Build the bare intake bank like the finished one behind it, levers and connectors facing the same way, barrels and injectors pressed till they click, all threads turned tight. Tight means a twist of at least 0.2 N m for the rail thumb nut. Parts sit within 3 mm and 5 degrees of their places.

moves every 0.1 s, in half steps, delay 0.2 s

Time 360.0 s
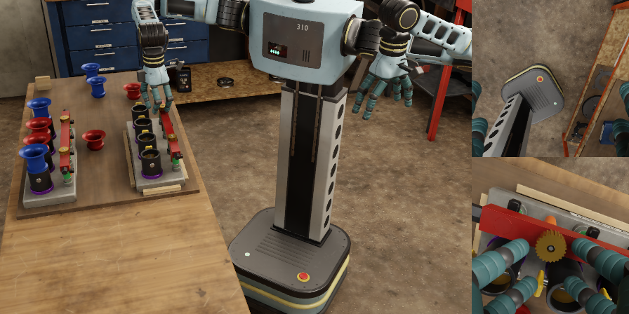C532 R442671603497600496577500436035t519475630i519526631m481523630r481478630e428615680 L587634535500600500414500450112t519566631i519434631m481434631r481566631e649612566

R521498496496352501500r500498501
R522500501498352500500e500498498
R521500506500350500500e500496500
R520500510500350500500e500494500
R518498514500350500500
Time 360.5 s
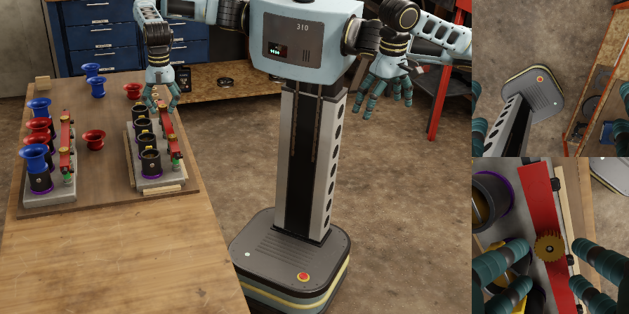C532 R446671603503600494593500537035t519475631i519526631m481525631r481475631e428615681 L587634535500600500414500450112t519566631i519434631m481434631r481566631e649612566

R517498518500352500500
R512500519498352500500
R508500522498352500500
R501500523500350500500
R497500524500350500500
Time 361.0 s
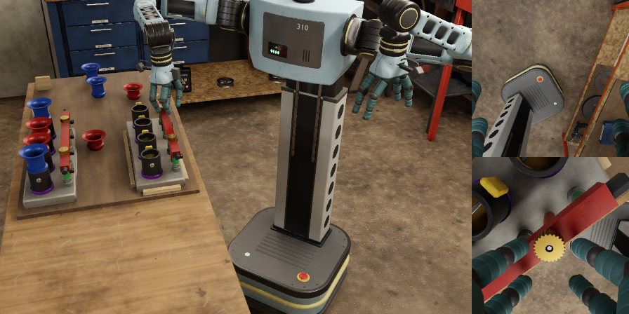C532 R449671606507600498521500598035t519475631i519526631m481525631r481475631e428616681 L587634535500600500414500450112t519566631i519434631m481434631r481566631e649612566

R493500523500350500500e500498498
R490500520500350500500e501494504
R486498518500350500500
R483498513500352500500
R482498508500352500500
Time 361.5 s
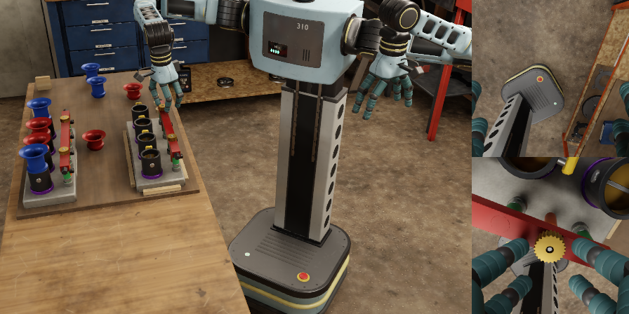C532 R447671610504600505423500564035t519475631i519526631m481525631r481475631e428616682 L587634535500600500414500450112t519566631i519434631m481434631r481566631e649612566

R480500506500352500500
R479500502500350500500
R480500496500350500500e500494502
R481500492500350500500
R484500487500350500500
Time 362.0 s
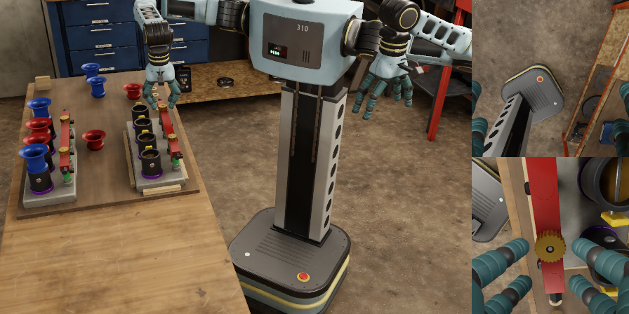C532 R443671611498600506408500461035t519475631i519526631m481525631r481475631e428616682 L587634535500600500414500450112t519566631i519434631m481434631r481566631e649612566

R489500485500350500500
R491500484500358500500t500507500i500494500m500495500r500506500
R495500487500392500500t500513500i500488500m500488500r500512500
R498500491500434500500
R500500498500468500500t500503499i500493500m500495500r500505500
